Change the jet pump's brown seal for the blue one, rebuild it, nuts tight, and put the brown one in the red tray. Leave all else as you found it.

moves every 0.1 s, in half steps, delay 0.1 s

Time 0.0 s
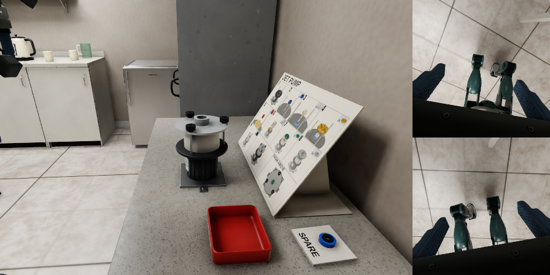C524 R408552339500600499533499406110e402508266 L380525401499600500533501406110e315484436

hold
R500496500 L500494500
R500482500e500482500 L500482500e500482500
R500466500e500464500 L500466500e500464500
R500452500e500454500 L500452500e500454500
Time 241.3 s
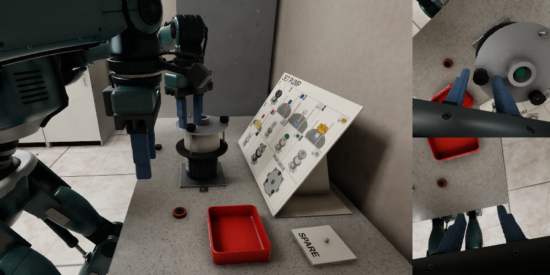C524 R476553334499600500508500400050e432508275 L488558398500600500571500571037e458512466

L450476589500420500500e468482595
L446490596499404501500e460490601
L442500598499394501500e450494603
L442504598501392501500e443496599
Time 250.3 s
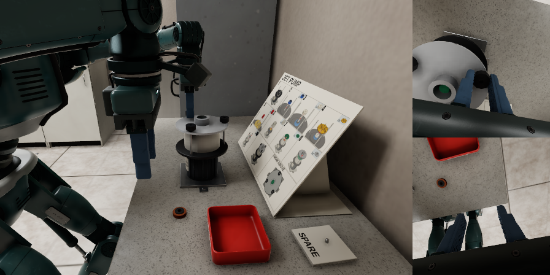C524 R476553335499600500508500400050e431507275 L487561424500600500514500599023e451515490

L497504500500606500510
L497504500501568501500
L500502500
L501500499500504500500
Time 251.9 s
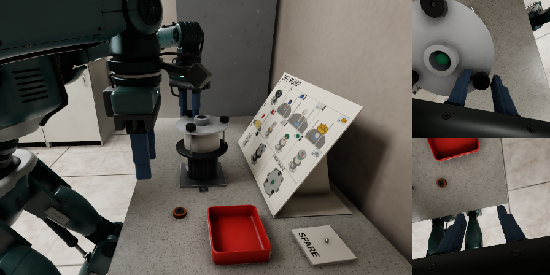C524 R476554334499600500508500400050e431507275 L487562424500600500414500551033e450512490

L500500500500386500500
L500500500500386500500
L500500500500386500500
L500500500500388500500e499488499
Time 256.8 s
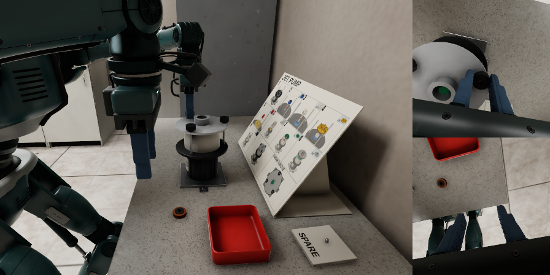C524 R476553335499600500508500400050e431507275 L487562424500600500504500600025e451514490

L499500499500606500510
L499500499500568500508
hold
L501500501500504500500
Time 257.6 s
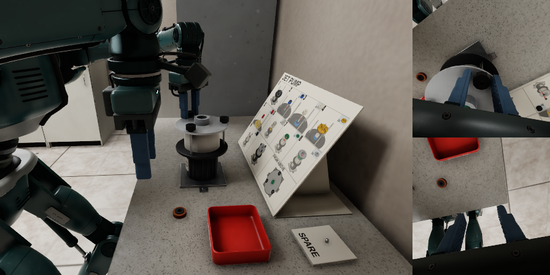C524 R476553335499600500508500400050e431507275 L486562424500600500550500586033e451515490

L500498500500388500500
L500500500500386500500e500488497
L500500500500386500500
L500500500500386500500
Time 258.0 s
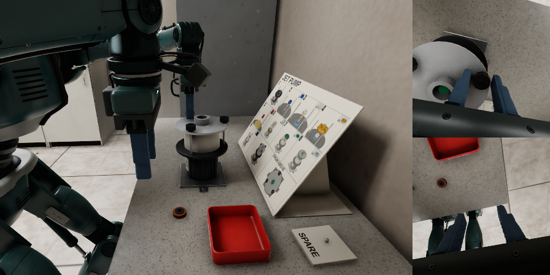C524 R476554335499600500508500400050e431507275 L486562424500600500481500598033e451514490

L500500500500386500500
L500500500500386500500e500488497
L500500500500386500500
L500500500500386500500
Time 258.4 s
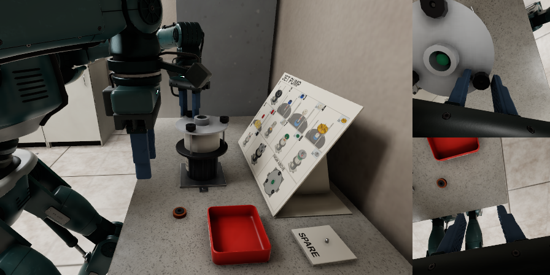C524 R476553335499600500508500400050e431507275 L487562424500600500414500551033e450512490

L499500501500386500500
L500500500500386500500e500490497
L500500500500386500500
L500500500500386500500
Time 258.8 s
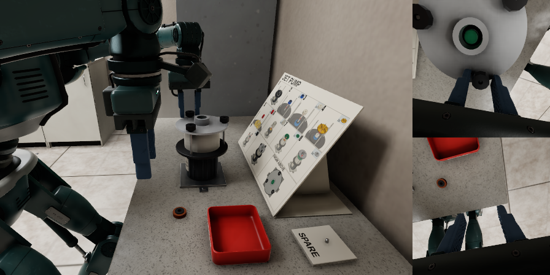C524 R476553335499600500508500400050e431507275 L486562424500600500408500460033e450510490

L500500500500388500500e500490497
L500500500500388500500
L500498500500386500500
L500500500500386500500e497488500
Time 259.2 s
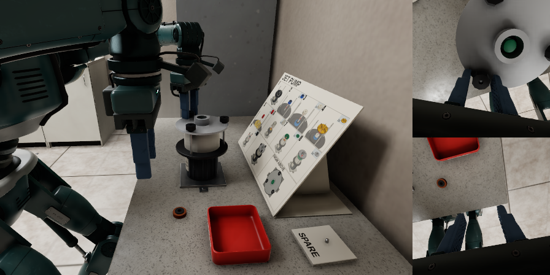C524 R476553335499600500508500400050e431507275 L486562424500600500458500409033e450509489

L501500501500386500500
L500500500500386500500
L500500500500386500500e497488500
L500500500500386500500
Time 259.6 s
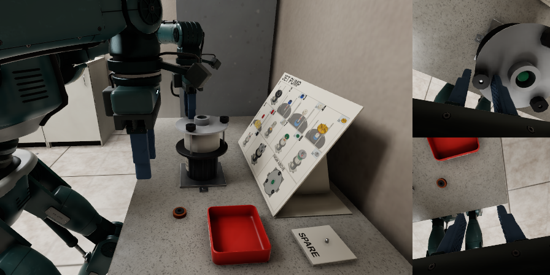C524 R476553334499600500508500400050e431507275 L486562424500600500540500408033e450507489

L500500500501386499500
L500500500499388499500e497488500
L500500500499394499500
L500498500500432500500
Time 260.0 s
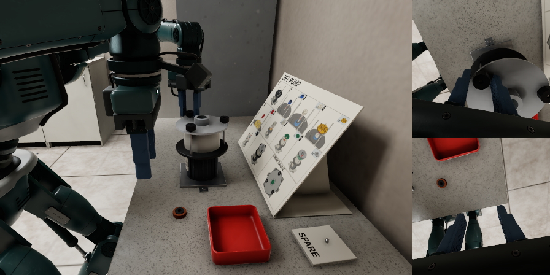C524 R476553335499600500508500400050e431507275 L487562424500600500597500477033e449504489

L500500500
hold
L500500500500500500467
hold
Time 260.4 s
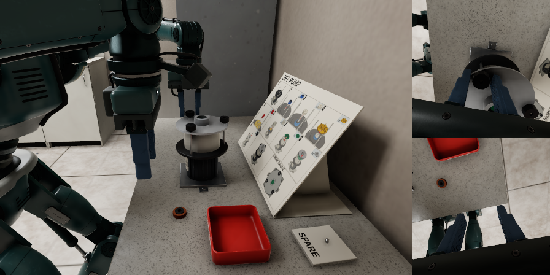C524 R476553335499600500508500400050e431507275 L486562424500600500600500497033e449504489

hold
hold
hold
hold
L500500500500546500500
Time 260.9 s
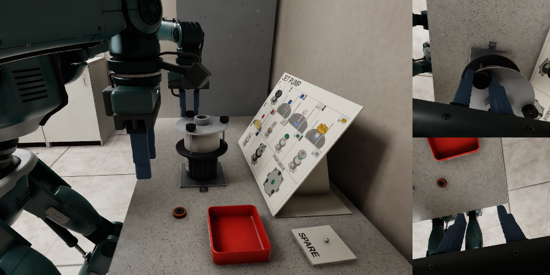C524 R476553335499600500508500400050e431507275 L486562424500600500600500498024e449504489

L500500500500594500500e501508501
L500500500500612500500
L500500500500614500500
L500500500500614500500e500508503
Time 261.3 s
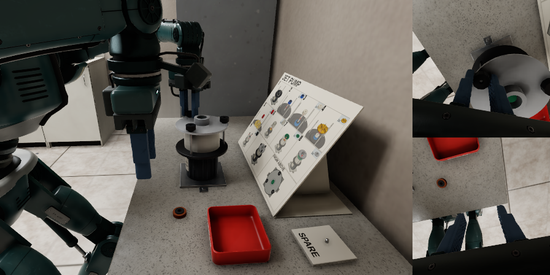C524 R476553335499600500508500400050e431507275 L486562424500600500579500438024e449505489

L500500500500614500500
L500500500500614500500
L500500500500614500500e501510501
L500500500500614500500
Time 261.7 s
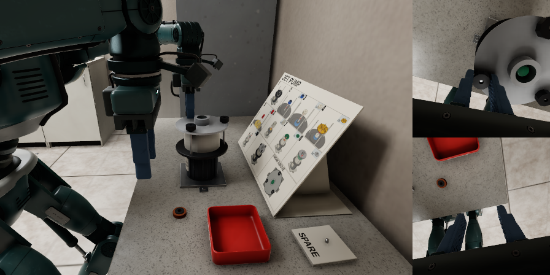C524 R476553335499600500508500400050e431507275 L487562424500600500496500400024e450508490

L500500500500614500500
L500500500501614501500e503506497
L500500500501614501500
L500500500500614500500
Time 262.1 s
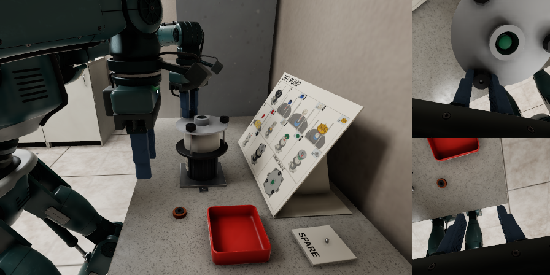C524 R476553335499600500508500400050e431507275 L487562424500600500423500436024e450510490

L500500500500612500500e501504499
L500500500500614500500
L500500500500614500500
L500500500500614500500
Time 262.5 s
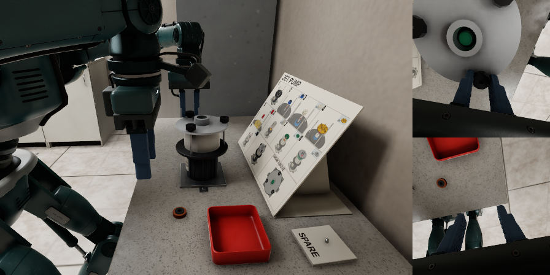C524 R476553335499600500508500400050e431507275 L487562424500600500401500515024e450512490

L499500499500614500500e501504499
L499500499500614500500
L499500499500614500500
L499500499500614500500e501504499
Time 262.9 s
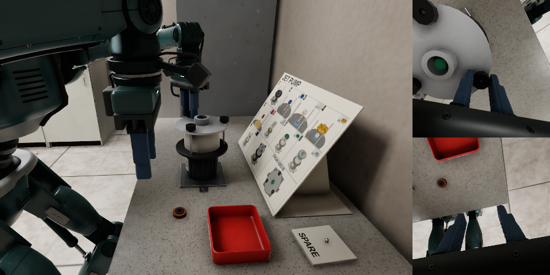C524 R476553335499600500508500400050e431507275 L487562424500600500436500577024e450513490

L499500499500614500500
L499500499501614501500
L499500499501614501500
L499500499501614501500e501502499
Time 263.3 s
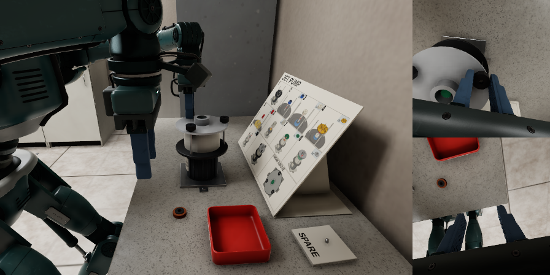C524 R476553335499600500508500400050e431507275 L487562424500600500525500597024e451515490

L499500499500606500500
L499500499500568500500
hold
hold
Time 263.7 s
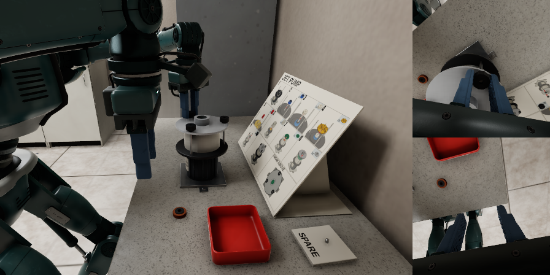C524 R476553335499600500508500400050e431507275 L487562424500600500569500573024e451516490

hold
L499500499500500500510
L499500499500500500509
hold
hold
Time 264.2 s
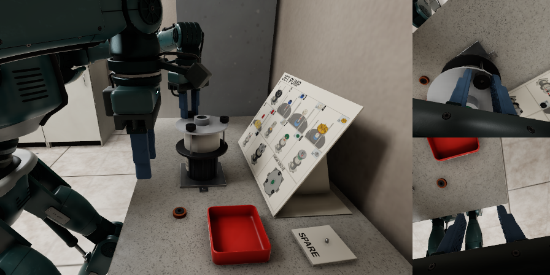C524 R476553334499600500508500400050e431507275 L486562424500600500569500572033e451516490

L501500501500476500500
L501500501500434500500
L500500500500404500500e500488497
L500500500500394500500
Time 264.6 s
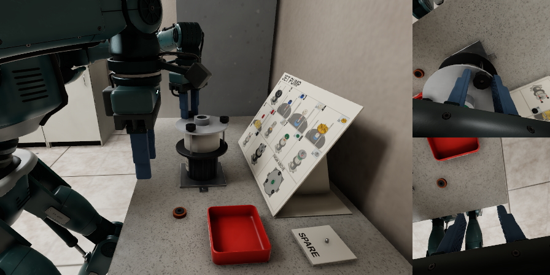C524 R476553335499600500508500400050e431507275 L486562424500600500544500590033e451515490

L500498500500394500500
L500498500500394500500
L500500500500394500500e499492501
L500500500500394500500
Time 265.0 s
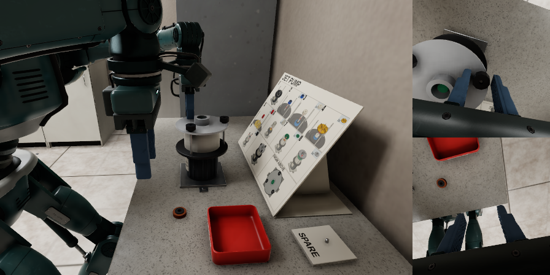C524 R476553335499600500508500400050e431507275 L486562424500600500477500597033e451514490

L500500500500394500500
L500502500500392500500
L500500500500392500500e500490497
L500500500500394500500
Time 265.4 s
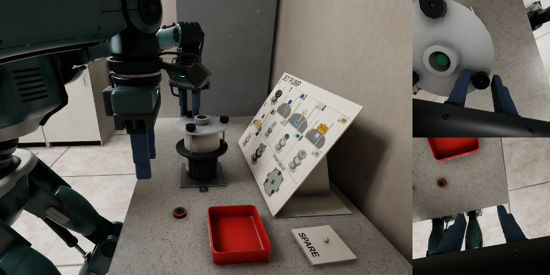C524 R476553335499600500508500400050e431507275 L487562424500600500415500552033e451513490

L500500500500394500500
L500500500500394500500e500488497
L500500500500394500500
L500498500500394500500
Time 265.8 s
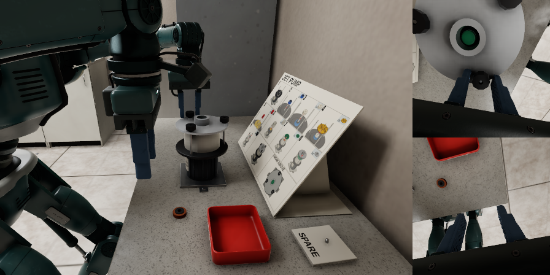C524 R476553335499600500508500400050e431507275 L486562424500600500403500477033e450511490

L500500500500394500500
L501500501500394500500e499488499
L500500500500392500500
L500500500500392500500
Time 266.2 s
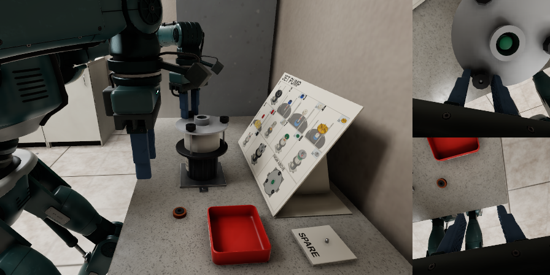C524 R476553335499600500508500400050e431507275 L487562424500600500448500415033e450509489

L500500500500394500500
L500500500500394500500e497488500
L500500500500394500500
L500500500500394500500
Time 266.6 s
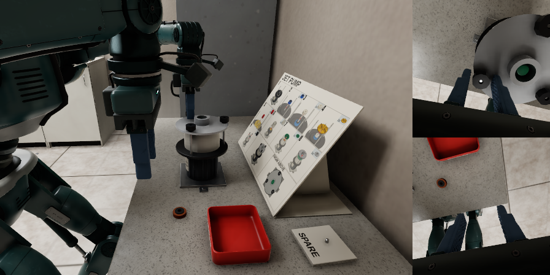C524 R476554335499600500508500400050e431507275 L487562424500600500524500403033e450508489

L500500500500394500500e497488500
L500500500501394499500
L500498500501394499500
L500500500499394499500
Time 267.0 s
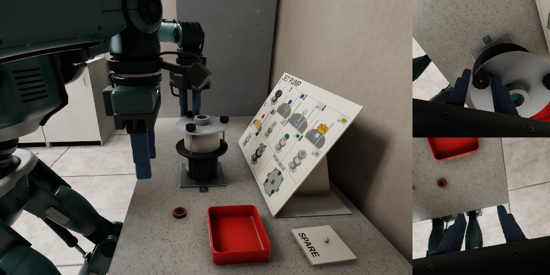C524 R476553335499600500508500400050e431507275 L487562424500600501585500448033e449505489

L500500500499416499500e497490500
L500500500500458500500
hold
hold
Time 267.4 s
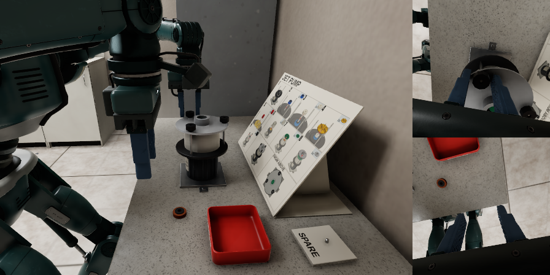C524 R476553335499600500508500400050e431507275 L487562424500600500600500503033e449503489

L500500500500500500467
hold
hold
hold
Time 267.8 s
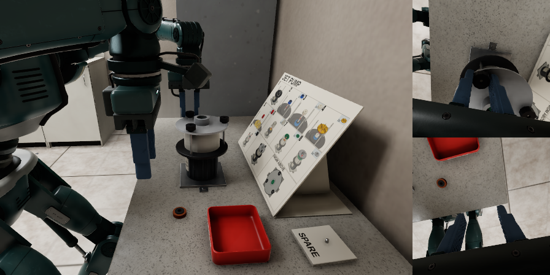C524 R476553335499600500508500400050e431507275 L486562424500600500600500503025e449503489

hold
hold
L500500500500548500500
L500500500500594500500e501508501
L500500500500612500500
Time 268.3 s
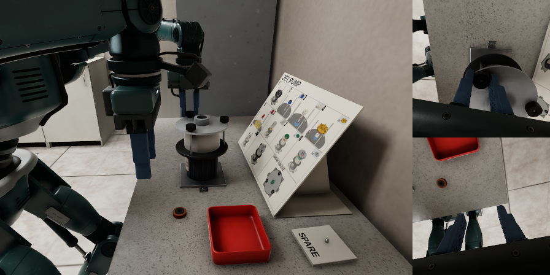C524 R476553335499600500508500400050e431507275 L486562424500600500598500480024e449504489

L500500500500612500500
L500500500500614500500e501510501
L500500500500614500500
L500500500500614500500
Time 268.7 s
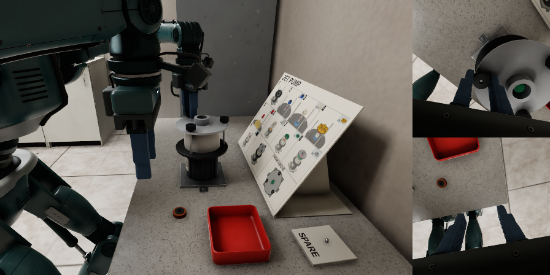C524 R476554334499600500508500400050e431507275 L486562424500600500542500409024e449507490

L500500500500614500500e501508501
L500500500501614501500
L500500500501612501500
L500500500501614501500
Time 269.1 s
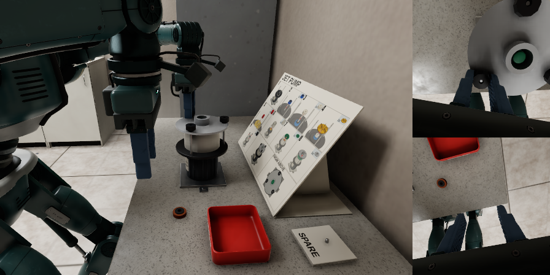C524 R476553335499600500508500400050e431507275 L487562424500600500470500404024e450509490

L500500500500614500500e503506497
L500500500500614500500
L500500500500614500500
L500500500500614500500e503506497
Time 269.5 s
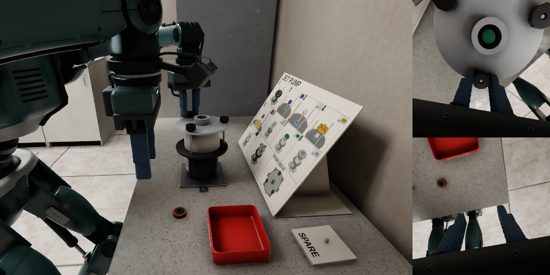C524 R476553335499600500508500400050e431507275 L487562424500600500409500458024e450511490

L500500500500614500500
L500500500500614500500
L499500499500614500500e501504499
L499500499501614501500
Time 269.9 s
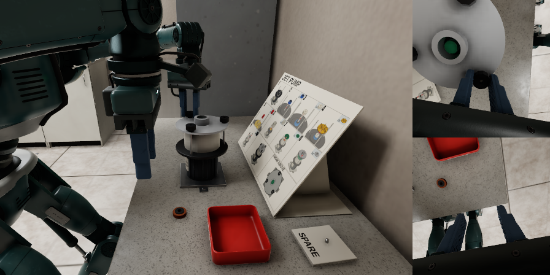C524 R476553335499600500508500400050e431507275 L487562424500600500408500539024e450513490

L500500500501614501500
L500500500500616500500e503506497
L500500500500614500500
L500500500500604500500
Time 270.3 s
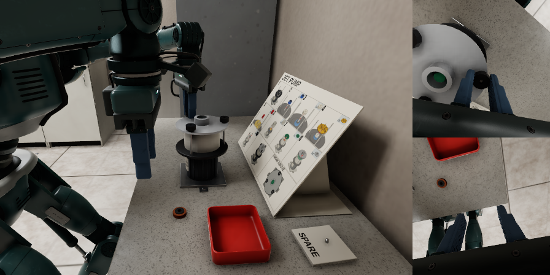C524 R476553335499600500508500400050e431507275 L487562424500600500466500594023e451514490

L500500500500596500500
L499500499500592500500e500502500
L499500499501584501500
L500500500500554500500
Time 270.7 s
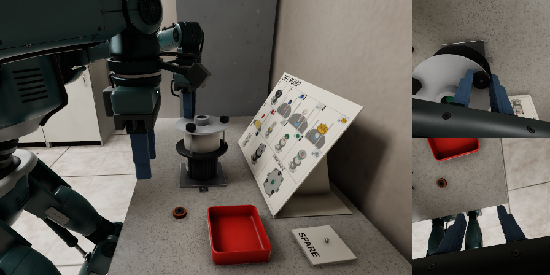C524 R476554335499600500508500400050e431507275 L486562424500600500539500592025e451515490

L500500500500522500500
L499500499500506500500
hold
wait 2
L499500499500500500513
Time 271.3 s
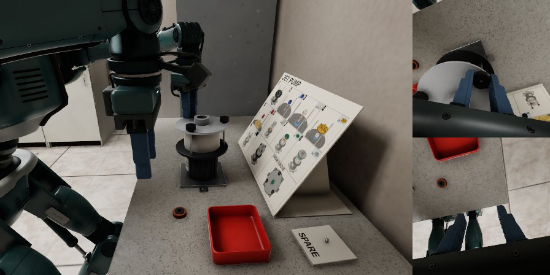C524 R476553335499600500508500400050e431507275 L487562424500600500547500588024e451515490

hold
hold
hold
L501490501
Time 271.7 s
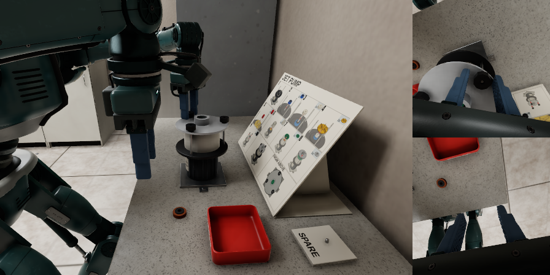C524 R476553334499600500508500400050e431507275 L486562424500600500547500588037e451516490

L501470501
L501456493500488500500
L502458480500464500500e507470477
L503470473500436500500e507474477
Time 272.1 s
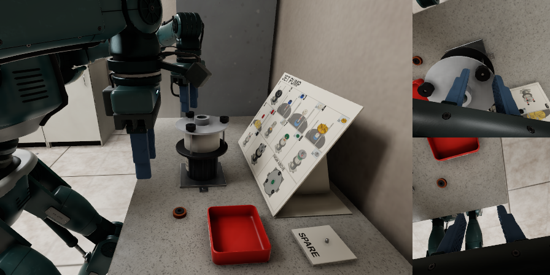C524 R476553335499600500508500400050e431507275 L487554422500600500537500593037e451511487

L502486477500412500500e506482481
L502496483500398500500e505488486
L502498486500394500500e504490487
L501498484500396500500e502488489
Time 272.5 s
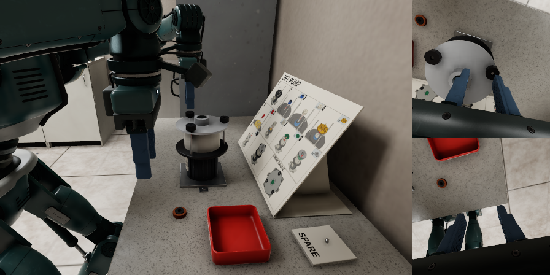C524 R476553335499600500508500400050e431507275 L487553418500600500477500597037e452509484

L501498484500396500500e502488489
L502498483500394500500e502490489
L502500483500394500500e503488484
L502500483500394500500
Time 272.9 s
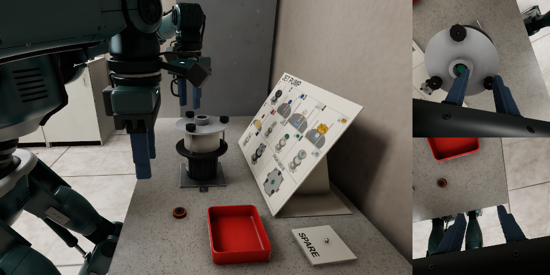C524 R476553335499600500508500400050e431507275 L487552415500600500415500553037e453506482

L501500484500394500500
L501500484500394500500
L501500484500394500500e501484487
L502500486500394500500e499480486
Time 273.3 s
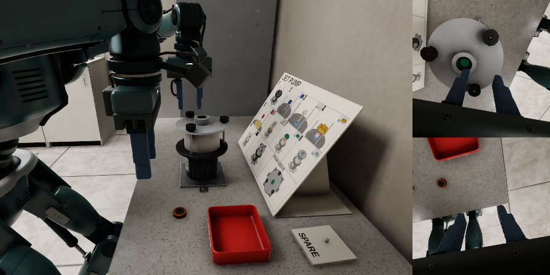C524 R476553335499600500508500400050e431507275 L487552411500600500402500479037e454504479

L503500484501394499500e501484484
L502500483500396500500e501486484
L502498483499396499500
L501500484500394500500
